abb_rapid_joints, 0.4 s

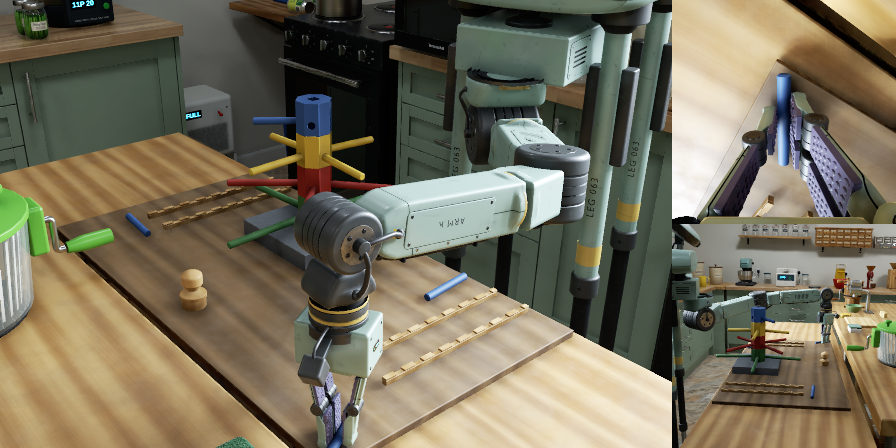R joints -41 98 88 59 84 96 -34, 869 127 31, 0 0 -100, 27 -96 0, 11. Torso joints 602. Base. Camera 1437 552 621, -72 -54 -43, -60 80 -1
MoveAbsJ [-40.7,98.2,87.6,58.5,84.4,96.4,-34.0], vmax, fine, tool0;
g_MoveTo 11.1;
Set_torso [602.3];
Set_base [0.0,0.0,0.0];

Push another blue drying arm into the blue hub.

MoveAbsJ [-40.8,99.4,86.9,58.8,83.7,97.5,-34.3], vmax, fine, tool0;
g_MoveTo 7.0;
